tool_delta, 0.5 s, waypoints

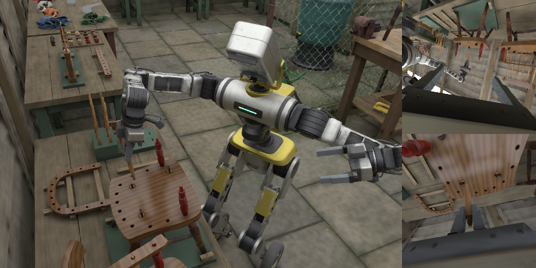R -221 679 819, -22 97 -9, 38 1 -92, 15. L 370 616 715, -92 34 20, -21 0 -98, 110. Base. Camera 1089, 2 58 81, 100 -3 0

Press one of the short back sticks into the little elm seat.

R505660508499500500485 L500500500500500500500
